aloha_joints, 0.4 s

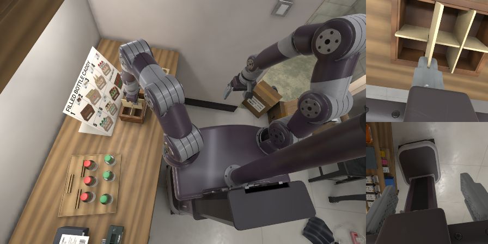R joints -13 7 19 128 0 26 13, 326 -126 333, 0 0 -100, 0 -100 0, 94. L joints 26 48 31 79 0 22 50, 433 374 142, 0 0 -100, 97 -24 0, 2. Torso joints 878. Base. Camera -103 275 1019, 40 -16 -90, -13 -98 12
[0.460, 0.834, 0.546, 1.378, -0.004, 0.381, 0.868, 0.02, -0.230, 0.128, 0.335, 2.226, -0.002, 0.453, 0.231, 1.00, 0.878, 0.000, 0.000, 0.000]

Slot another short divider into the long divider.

[0.459, 0.863, 0.549, 1.359, -0.005, 0.366, 0.870, 0.00, -0.230, 0.128, 0.335, 2.226, -0.002, 0.453, 0.231, 1.00, 0.878, 0.000, 0.000, 0.000]
